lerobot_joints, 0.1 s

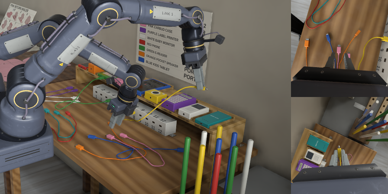R joints 24 30 16 66 -40 73 55, 550 -463 283, 13 -23 -97, -87 -49 0, 11. L joints -57 84 -18 49 -5 83 151, 418 -180 71, -6 38 -92, 99 16 0, 29. Torso joints 539. Base. Camera -403 -1260 696, 62 70 -35, 76 -65 5
{"right_j1.pos": 24.3, "right_j2.pos": 29.8, "right_j3.pos": 15.6, "right_j4.pos": 65.6, "right_j5.pos": -40.2, "right_j6.pos": 73.5, "right_j7.pos": 55.3, "right_grip.pos": 10, "left_j1.pos": -57.0, "left_j2.pos": 84.4, "left_j3.pos": -18.3, "left_j4.pos": 48.9, "left_j5.pos": -5.1, "left_j6.pos": 82.6, "left_j7.pos": 151.2, "left_grip.pos": 26, "t1.pos": 538.9, "forward.pos": 0.0, "left.pos": 0.0, "turn_left.pos": 0.0}

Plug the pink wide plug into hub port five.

{"right_j1.pos": 24.3, "right_j2.pos": 29.8, "right_j3.pos": 15.6, "right_j4.pos": 65.7, "right_j5.pos": -40.1, "right_j6.pos": 73.5, "right_j7.pos": 55.3, "right_grip.pos": 0, "left_j1.pos": -56.9, "left_j2.pos": 84.3, "left_j3.pos": -18.3, "left_j4.pos": 49.5, "left_j5.pos": -5.1, "left_j6.pos": 81.9, "left_j7.pos": 151.1, "left_grip.pos": 26, "t1.pos": 539.0, "forward.pos": 0.2, "left.pos": 0.0, "turn_left.pos": 0.0}
